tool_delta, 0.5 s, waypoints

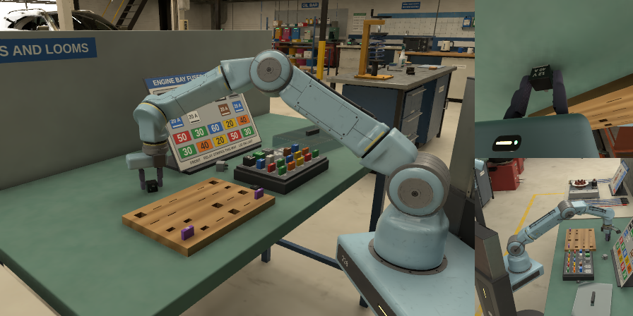R -219 406 970, -1 100 0, 91 0 40, 35. Base. Camera 429, 0 33 95, 100 0 0

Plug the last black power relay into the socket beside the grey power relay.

R500500500500500500483 B500500500
